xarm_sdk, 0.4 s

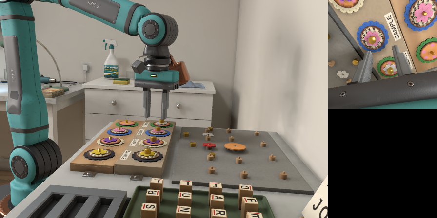R 529 -48 70, 0 0 -100, -100 -3 0, 37. Camera 847 -838 264, -34 92 -21, 93 36 3
arm.set_servo_cartesian([528.7, -48.0, 70.4, 179.8, -0.3, -88.4])
arm.set_gripper_position(289)

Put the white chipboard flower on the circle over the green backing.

arm.set_servo_cartesian([623.1, 5.7, 67.6, 179.8, -0.2, -87.0])
